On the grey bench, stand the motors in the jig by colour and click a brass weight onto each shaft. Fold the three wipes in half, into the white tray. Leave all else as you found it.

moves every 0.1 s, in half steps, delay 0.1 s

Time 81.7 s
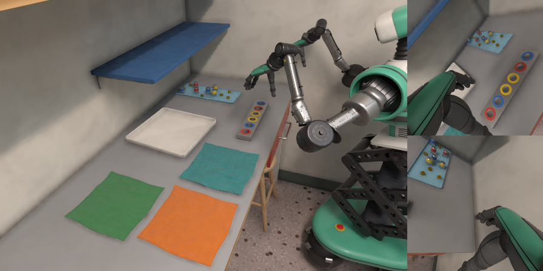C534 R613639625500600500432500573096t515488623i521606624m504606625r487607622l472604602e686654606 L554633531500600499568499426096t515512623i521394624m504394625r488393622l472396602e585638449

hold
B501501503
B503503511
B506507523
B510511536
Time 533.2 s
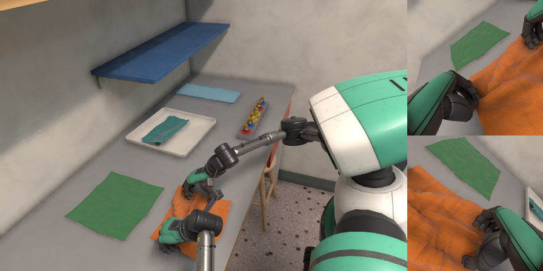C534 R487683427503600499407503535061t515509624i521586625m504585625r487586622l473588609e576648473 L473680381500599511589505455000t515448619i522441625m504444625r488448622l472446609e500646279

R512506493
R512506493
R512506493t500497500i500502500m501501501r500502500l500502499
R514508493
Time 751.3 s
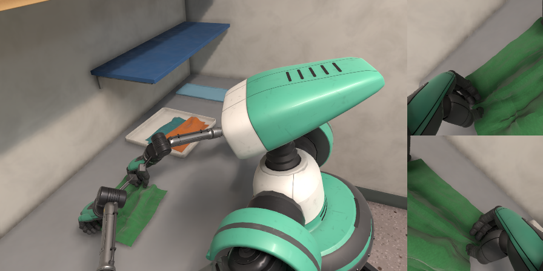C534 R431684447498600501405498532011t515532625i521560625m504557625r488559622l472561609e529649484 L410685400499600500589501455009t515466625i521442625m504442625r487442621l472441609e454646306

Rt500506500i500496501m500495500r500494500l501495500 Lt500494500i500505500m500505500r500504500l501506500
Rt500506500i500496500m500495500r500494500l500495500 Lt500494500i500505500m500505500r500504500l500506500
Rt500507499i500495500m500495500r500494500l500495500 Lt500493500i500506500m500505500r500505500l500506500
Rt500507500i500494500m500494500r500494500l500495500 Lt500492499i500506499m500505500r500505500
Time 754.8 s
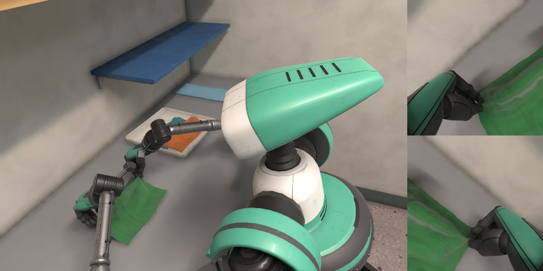C534 R432669447494600500405494532000t514540625i521553626m504550626r488548622l472549609e528644485 L411670400497600504589505455000t515461625i523449626m504449626r487453621l472451609e453641305

R510458499497500514500 L512458493512500507500
R512452499497500514500 L514452493513500509500
R512452497499498514500 L513450491513500509500
R514450495501498516500 L516450493513502511500
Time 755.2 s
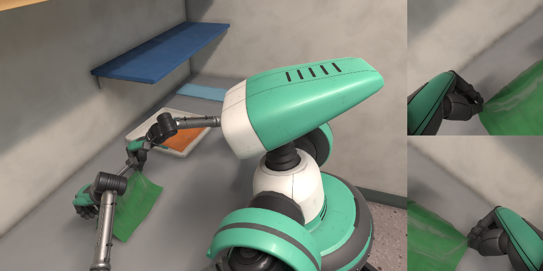C534 R434660447484599498406486532000t514540625i521553626m504550626r488548622l472549609e532643488 L413661399491599513588514455000t515461625i523449626m504449626r487453621l472451609e454640300

R516450493503500516500 L515450491511500511500
R516448493503500516500 L518450493509500513500
R515448491505500514500e511482509 L518448493507500514500e501482484
R518450493505500514500 L518450493507500514500
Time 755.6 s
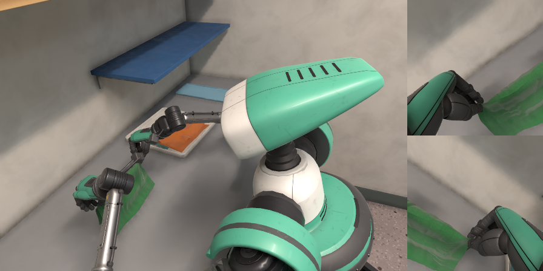C534 R436649445473596500408475531000t514540625i521552626m504550626r488548622l472549609e534641490 L416651398482596520586525456000t515461625i523449626m504449626r487453621l472451609e454638296

R516454493507500514500 L515452491505500514500
R514464493505500512500 L514462493505500512500
R510470495505500508500 L510470495505500510500
R508478497502500506500 L506478498502500506500
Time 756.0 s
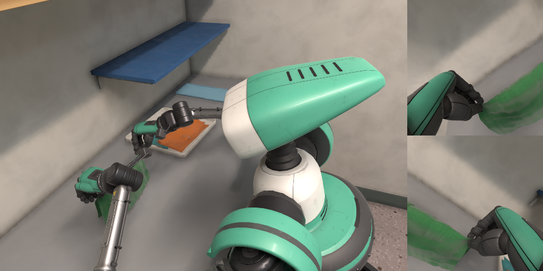C534 R439641444465594503411466530000t514540625i521552626m504550626r488548622l472549609e535639491 L419643397473594523584534457000t515461625i523449626m504449626r487453621l472451609e455636294

R504486498 L504486498
L504492500
hold
R500498500
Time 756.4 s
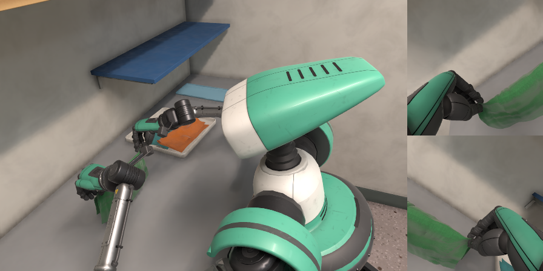C534 R439640444464593504412465530000t514540625i521552626m504550626r488548622l472549609e535638491 L419641397472593523583535457000t515461625i523449626m504449626r487453621l472451609e455635294

L500500500500500502500
hold
hold
hold
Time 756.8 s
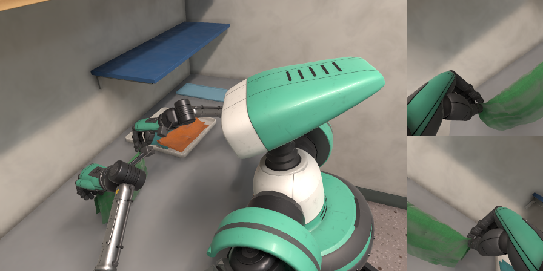C534 R439639444464593504412465530000t514540625i521552626m504550626r488548622l472549609e535638491 L419641397472593523583536457000t515461625i523449626m504449626r487453621l472451609e455635294

hold
hold
hold
hold
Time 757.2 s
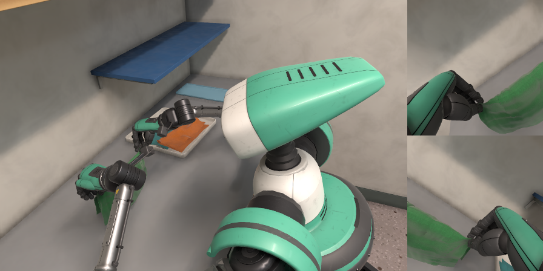C534 R439640444464593504411465530000t514540625i521552626m504550626r488548622l472549609e535638491 L419641397472593523583536457000t515461625i523449626m504449626r487453621l472451609e455635294

hold
hold
hold
B500499500
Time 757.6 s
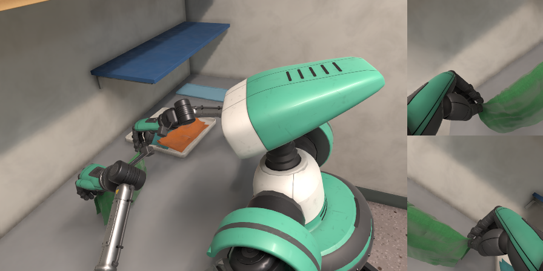C534 R439640444464593504411465530000t514540625i521552626m504550626r488548622l472549609e535638491 L419641397472593523583536457000t515461625i523449626m504449626r487453621l472451609e455635294

B500493499
B500484498
B501473496
B501464495
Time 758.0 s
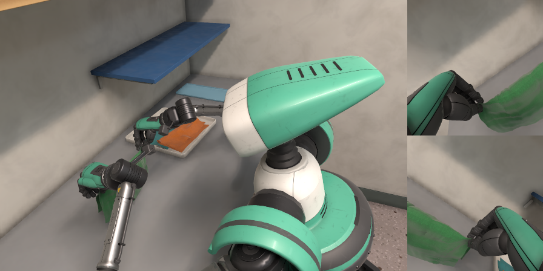C534 R441639449464593504412465531000t514540625i521552626m504550626r488548622l472549609e538638496 L421641402472593524583536457000t515461625i523449626m504449626r487453621l472451609e456635300

B501455494
L502500502500500500500 B501447493
L502498500 B501441492
B501436491
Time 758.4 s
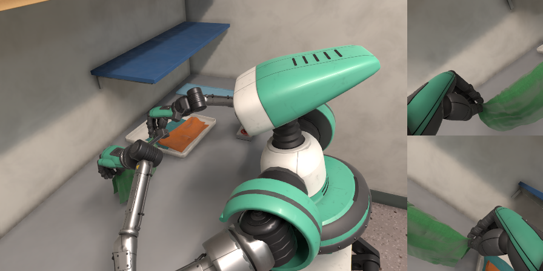C534 R451639471464593505412465532000t514540625i521552626m504550626r488548622l472549609e548638516 L429641424472593524582536456000t515461625i523449626m504449626r487453621l472451609e463635321

B502432490
B502430490
B502430490
B501431490
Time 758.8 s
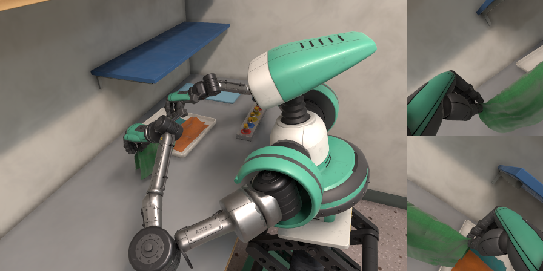C534 R464640501464593506413465535000t514540625i521552626m504550626r488548622l472549609e562638542 L441641454473593525581536453000t515461625i523449626m504449626r487453621l472451609e471635350

B501434491
B501438492
B501444492
B501451493
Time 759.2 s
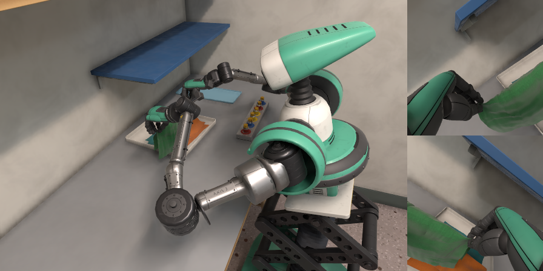C534 R477640527464593506414465537000t514540625i521552626m504550626r488548622l472549609e576638565 L453641481474593525580536451000t515461625i523449626m504449626r487453621l472451609e480635375

B501460494
B501469496
R500498494502500500500 B501479497
B500490499
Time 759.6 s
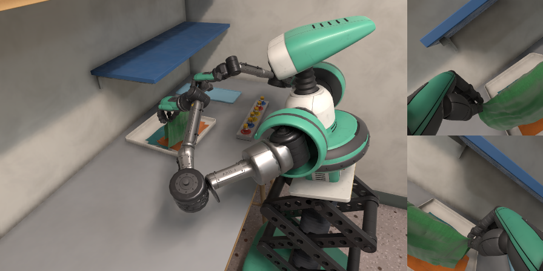C534 R484640541464593507415464538000t514540625i521552626m504550626r488548622l472549609e583638578 L459641495474593525579536450000t515461625i523449626m504449626r487453621l472451609e485635389

hold
hold
R498498496
R500500502
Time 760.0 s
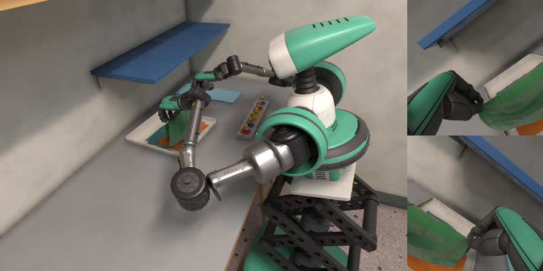C534 R484639540464593508415464538000t514540625i521552626m504550626r488548622l472549609e583638578 L459641494474593526579536450000t515461625i523449626m504449626r487453621l472451609e486635389

hold
hold
hold
hold
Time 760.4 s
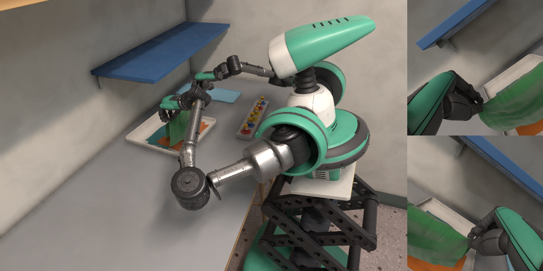C534 R484640541464593507415464538000t514540625i521552626m504550626r488548622l472549609e584638578 L459641495474593526579536450000t515461625i523449626m504449626r487453621l472451609e486635390

hold
hold
hold
hold
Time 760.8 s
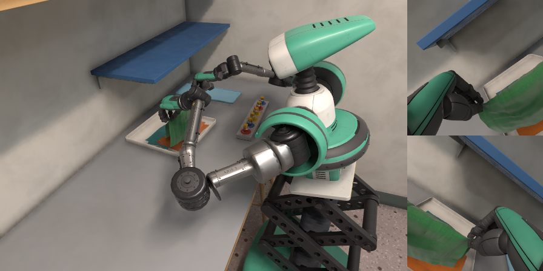C534 R484640541464593507415464538000t514540625i521552626m504550626r488548622l472549609e584638578 L459641495474593526579536450000t515461625i523449626m504449626r487453621l472451609e486635390

hold
hold
hold
hold
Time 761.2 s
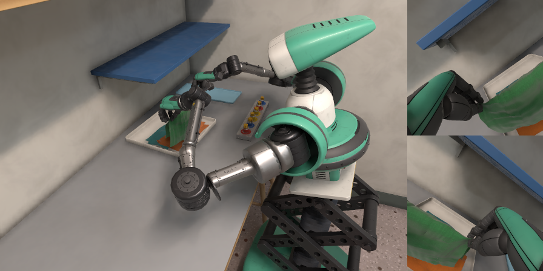C534 R484640541464593507415464538000t514540625i521552626m504550626r488548622l472549609e584638578 L459641495474593526579536450000t515461625i523449626m504449626r487453621l472451609e486635390

R496500506500500502500 L496500506500500502500
R491502513502500504500 L491502513502500504500
R481504523505500508500 L481502523505500508500
R474504530507498510500 L474504530507500510500
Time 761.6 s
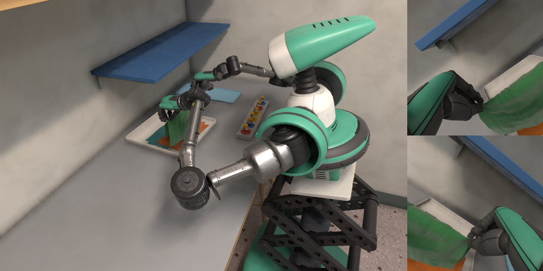C534 R482640543462592509416462537000t514540625i521552626m504550626r488548622l472549609e584639578 L457641497472592527578539451000t515461625i523449626m504449626r487453621l472451609e485636391

R466504538507498512500 L468506538507500512500
R463506545507498514500 L463506545507498514500
R461508549507500516500 L461506547509498515500
R459508549507500516500 L459508547509500515500
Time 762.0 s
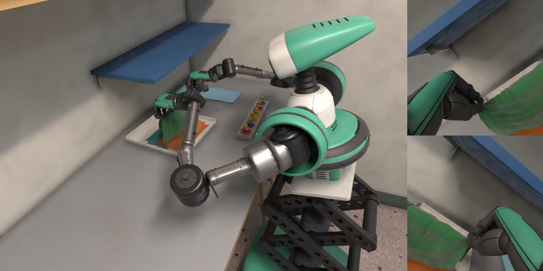C534 R474641551454588512419453534000t514540625i521552626m504550626r488548622l472549609e586641578 L450642506463588531574548453000t515461625i523449626m504449626r487453621l472451609e484639398

R455508543507500514500 L457508543509500513500e498508528
R452506539507500512500 L452506539507500512500
R450506535505500510500e482502493 L450504535505500510500
R450506533505500508500 L448506531505500508500
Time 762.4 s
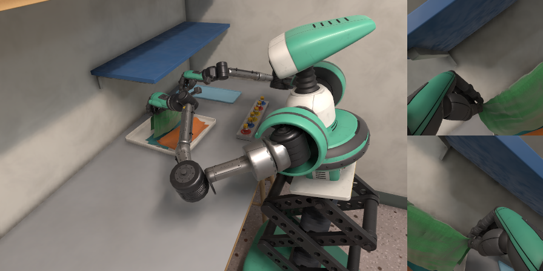C534 R464643560448584516423445532000t514540625i521552626m504550626r488548622l472549609e584642577 L440644514457583534570555455000t515461625i523449626m504449626r487453621l472451609e484640404

R448504531505500508500 L448506529504498506500
R448506529502500506500 L448508529504500504500
R446506530502500506500 L448506529502500504500
R448506529502500506500 L448504527502500506500
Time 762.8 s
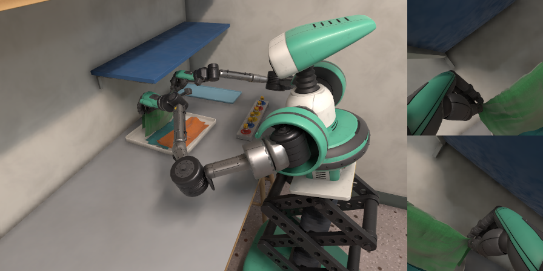C534 R453644566444581517425442531000t514540625i521552626m504550626r488548622l472549609e578643575 L429646520454581536569558456000t515461625i523449626m504449626r487453621l472451609e484641410

R452506527502500506500 L452506527502500506500e498496530
R456506527502500506500 L454508525504500506500e498494528
R459508523 L459508521e500496526
R465510520 L465508518
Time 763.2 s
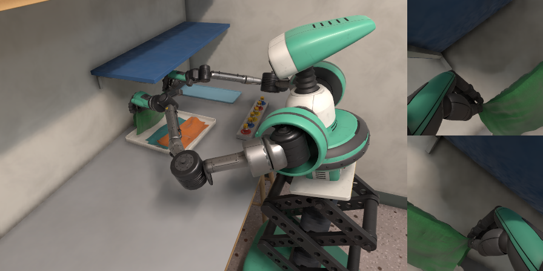C534 R443646571442579518426439530000t514540625i521552626m504550626r488548622l472549609e571643571 L419647525451579537567561457000t515461625i523449626m504449626r487453621l472451609e483640416

R473510516502502502500 L473510514
R479512511 L479512511
R483514509500500502500 L485516509
R486516507 L486516507
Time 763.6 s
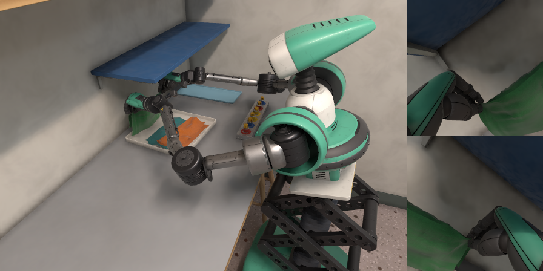C534 R438648573442579519427439530000t514540625i521552626m504550626r488548622l472549609e568644569 L414650527451579537567561457000t515461625i523449626m504449626r487453621l472451609e484640420

R492518507e496500498 L492518505
R496520502 L496518502
R500518502 L500520500
R500518498 L500518500
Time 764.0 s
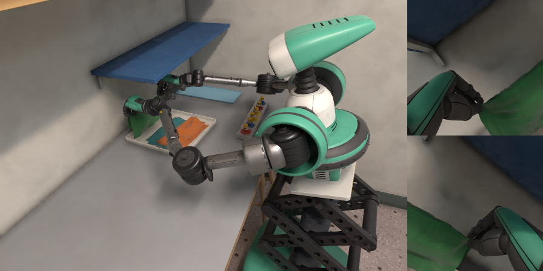C534 R437652574441579519427439530000t514540625i521552626m504550626r488548622l472549609e567644568 L413654528451579537567561457000t515461625i523449626m504449626r487453621l472451609e484642421

R500514500 L500516500
R500514500 L500512500
R502510500 L500508500
L500506500
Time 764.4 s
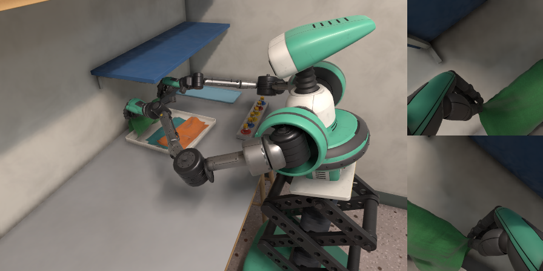C534 R436655574441579519427439530000t514540625i521552626m504550626r488548622l472549609e567646568 L413657528451579537567561458000t515461625i523449626m504449626r487453621l472451609e485643421

R500500500
hold
hold
hold
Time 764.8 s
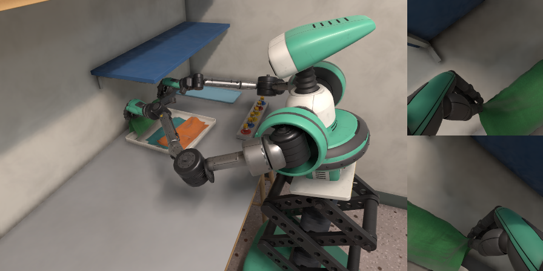C534 R436656574441579519427439530000t514540625i521552626m504550626r488548622l472549609e567646568 L412657528451579537567561458000t515461625i523449626m504449626r487453621l472451609e485644421

hold
hold
L500498498
L500496498
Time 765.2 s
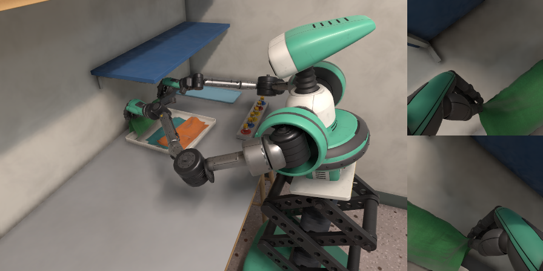C534 R436656574441579519427439530000t514540625i521552626m504550626r488548622l472549609e567646568 L412657528451579537567561458000t515461625i523449626m504449626r487453621l472451609e485644421

hold
hold
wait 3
R504500498 L504502498
R506504498 L506504498
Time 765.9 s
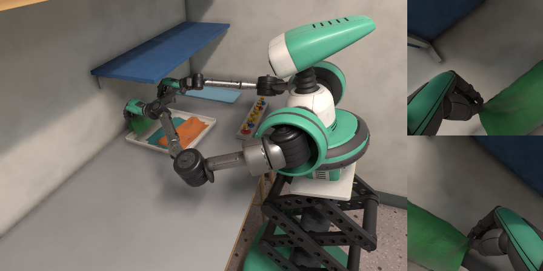C534 R436656574441579519427439530000t514540625i521552626m504550626r488548622l472549609e567646568 L412657528451579537567561458000t515461625i523449626m504449626r487453621l472451609e485644421

R510506495 L508508495
R510508495 L510508495
R512510493500500498500 L514510495
R514512493 L514510495
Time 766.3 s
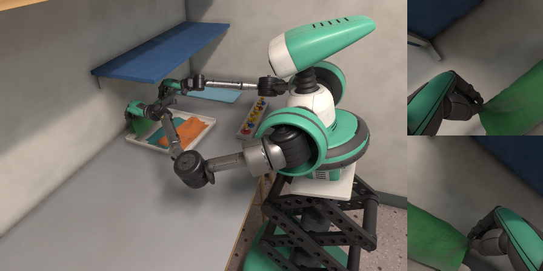C534 R438657574441579519427439530000t514540625i521552626m504550626r488548622l472549609e569647568 L414659527451579537567561458000t515461625i523449626m504449626r487453621l472451609e485645419

R515512491 L514512493498500498500
R516510493 L516510493
R513508491500500498500 L514508493
R512508493 L514508493
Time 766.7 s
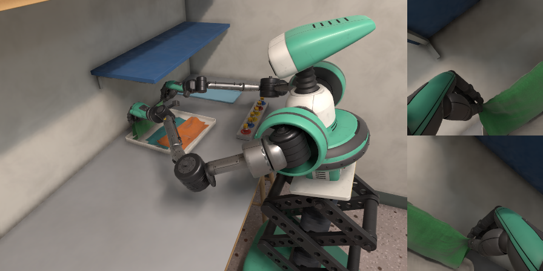C534 R441659572442579519427439530000t514540625i521552626m504550626r488548622l472549609e572649569 L417661526452580536567560457000t515461625i523449626m504449626r487453621l472451609e486647417

R510506493 L510504493
R506504498 L506504496
Le498494496
L500500500
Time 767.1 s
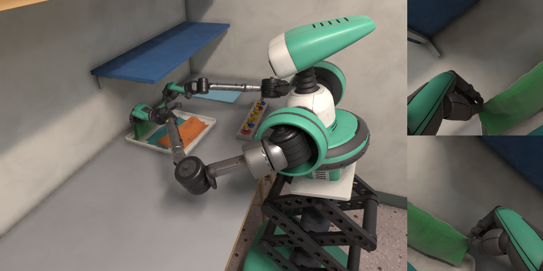C534 R443660571443580519426440530000t514540625i521552626m504550626r488548622l472549609e573650569 L419662525452580536567560457000t515461625i523449626m504449626r487453621l472451609e486647416

hold
R502500498 L502500500
hold
hold
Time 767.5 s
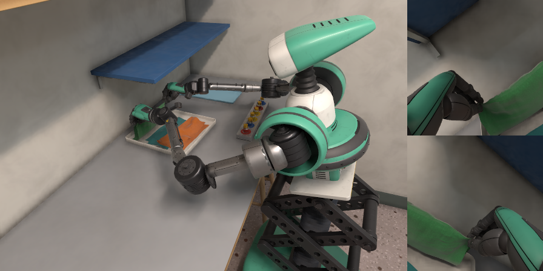C534 R443661571443580519426440530000t514540625i521552626m504550626r488548622l472549609e573650569 L419662525452580536567560457000t515461625i523449626m504449626r487453621l472451609e486647416

hold
R502502500498500498500 L502502498500500498500
R506504498 L506506496
R512510495498500496500 L512510493498500496500
R515514491498500496500 L516512493498500494500
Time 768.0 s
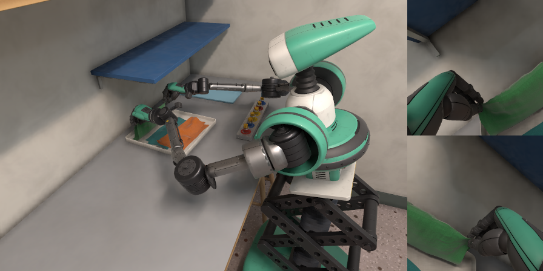C534 R443661571443580518426441531000t514540625i521552626m504550626r488548622l472549609e574650570 L419663525453580536568560457000t515461625i523449626m504449626r487453621l472451609e486647415

R515516491496500494500 L518514493498500494500
R515516491496500494500 L518516493498500494500
R517516491496500494500 L515516491498500494500
R517518491498500494500 L515518491496500494500
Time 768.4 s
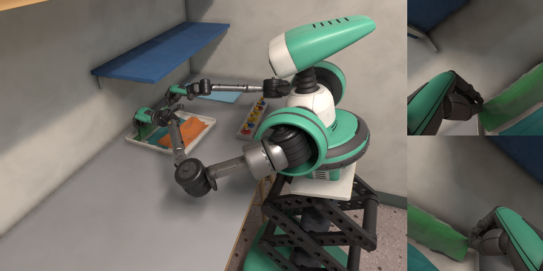C534 R447665569446583516423444532000t514540625i521552626m504550626r488548622l472549609e576651570 L423666523456583535570556456000t515461625i523449626m504449626r487453621l472451609e486648414

R515516491498500494500e510498507 L515518491496500494500
R515518491498500494500e508496505 L516518493498500494500
R515516491496500494500 L513518491498500494500
R514516493 L514514493498500494500
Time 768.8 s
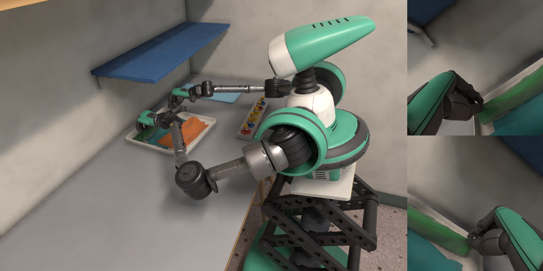C534 R450669567450585514421448533000t514540625i521552626m504550626r488548622l472549609e578650571 L426670521459585533572552455000t515461625i523449626m504449626r487453621l472451609e487649412

R510512495498500496500 L512512495
R506506496 L508506497498500498500
R504502498
L502500498
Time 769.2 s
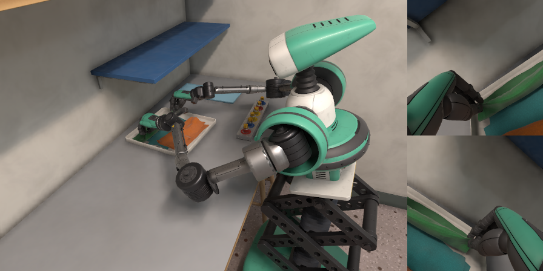C534 R452671566452587513420450534000t514540625i521552626m504550626r488548622l472549609e579651572 L428672521461587532574550454000t515461625i523449626m504449626r487453621l472451609e487650411

hold
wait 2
R502502498 L500502498
R504506498500500498500 L502506498500500498500
R506510496 L506510496
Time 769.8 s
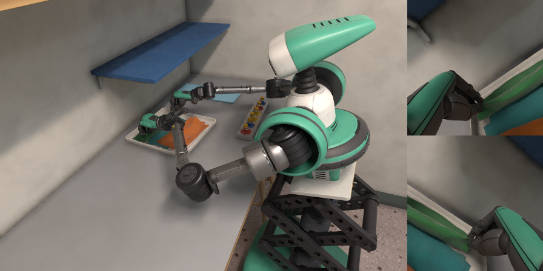C534 R452671566452587513420450534000t514540625i521552626m504550626r488548622l472549609e579651572 L428673520461587532574550454000t515461625i523449626m504449626r487453621l472451609e487650411

R506512496500500496500 L508512495500502496500
R508514495 L506514496
R506514496498500498500 L506512498498500498500
R506514498498500498500 L506512498498500498500
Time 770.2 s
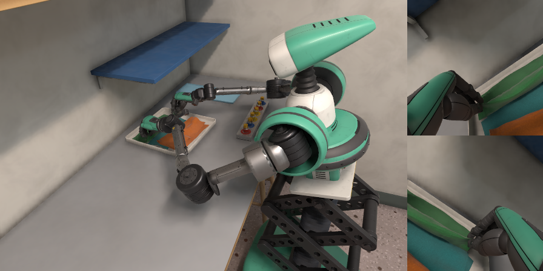C534 R453674565454588513419452534000t514540625i521552626m504550626r488548622l472549609e580652571 L429676519464588532574548453000t515461625i523449626m504449626r487453621l472451609e487651410

R506510498498500498500 L506510498
R506508498 L504508498500500498500
R504506498500500498500 L504504498
L502502500
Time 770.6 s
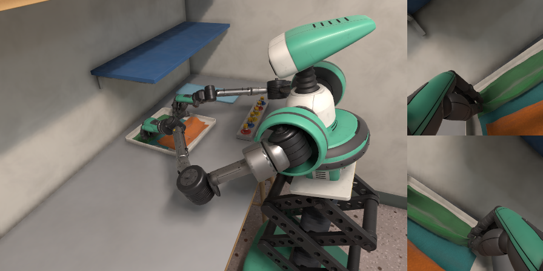C534 R454676565454588512419453535000t514540625i521552626m504550626r488548622l472549609e580653571 L430678519465588531575547453000t515461625i523449626m504449626r487453621l472451609e488651410

R500500500
hold
hold
R498498500t502519493i499489496m501494497l500501500 L498498500t502480493i497510496m501505497r500499500
R496496502t502512496i499493498m501497498r500502500l500503500 L496496502t501487496i498506498m500502498r500497500l500498500
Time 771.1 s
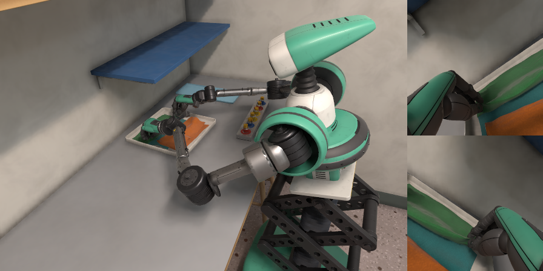C534 R454677565455589512418454535000t514540625i521552626m504550626r488548622l472549609e580652571 L430678519465588531575546453000t515461625i523449626m504449626r487453621l472451609e488651410

R496496502t501499498i500503499m500506499r500509500l499508500 L496494502t501500498i499496499m500494499r500491500l500491500
R496496502t501501499i500500499m500503499r500505500l499505500 L496494502t501499499i500499499m500498499r500495500l500495500
R496494502t501496499i500506499m500508499r500509500l500508500 L496496502t501505499i499493499m500493500r500491500l500493500
R494494502t501497500i500503499m500504500r500503500l501504500 L496496502t501503499i499496499m500498500r500497500l500497500
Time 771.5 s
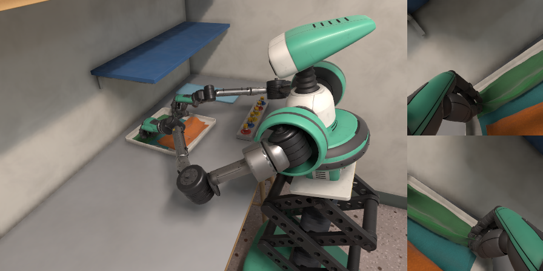C534 R454676565455589512418454535000t515539624i521554626m504553625r488554622l471555609e579652571 L429677520465588531575546453000t514460624i521446625m504446625r487446621l472444609e487651411

R494494502t500492500i500509499m500508500r500508500l500507500 L496496502t501508499i499492499m500493500r500493500l500493500
Rt500497500i500503500m500502500r500503500l501503500 L494494502t500503500i500497500m500498500r500497500l500496500
R498496502t500493500i500507500m500507500r500507500l500508500 Lt500507501i500493501m500493500r500492500l500492500
R498498502t500492500i500508501m500508500r500509500l500509500 L498496502t500508501i501492501m500492500r500491500l500491500
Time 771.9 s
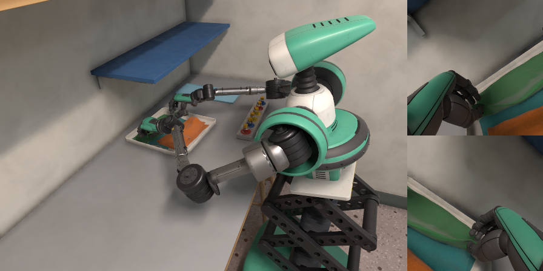C534 R453675566455589512418454535012t515533624i521561625m504560625r488560622l472561609e579652571 L428677520465588531575546453012t515467624i521439625m504440625r487440621l472438609e487651411

Rl500508500 Ll500492500
Li500496500
R500498500i500501500
Rl500501500
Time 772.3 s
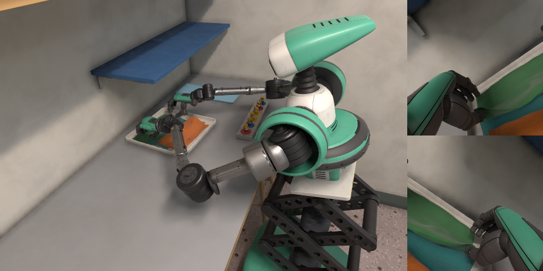C534 R452675566455589512418454535027t515526624i521568626m504568625r488569622l472570609e578652571 L428676520465588531575546453027t515474625i521432625m504432625r487431621l472430609e487651411

hold
Rr500499500 Lt500499500i500501500r500501500l500501500
R502498498 L502498498
R506496498m500501500r500500499 L506496496t500501500r501500500l500499500
R510494495r500501500 L508494495498500500500t500501500l500499500e496492494
R510492495t500499500i500501500m500501500l500501500 L510492495t500502500i500498500m500499500r500499500l500498500
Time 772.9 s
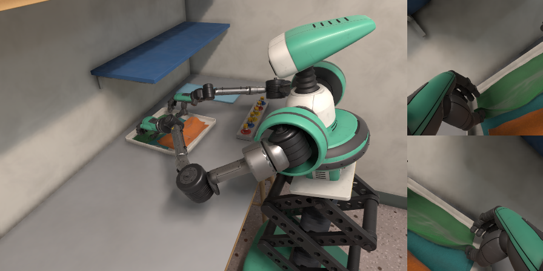C534 R453674566455589512418454535028t515525624i521568625m504569625r488569621l472571609e579652571 L429676520465588531575546453027t515474625i521432625m504432625r488431621l472429609e487650411

R510492493r500501500 L510490493r500499500
R510492495t500498500i500502500m500502500r500502500l500502500 L510492493t500502500i500498500m500498500r500498500l500498500
R512490493 L512490493
R512486493498500500500t500497500i500503500m500503500r500503500l500503500 L512488493t500503500i500498500m500497500r500497500l500497500
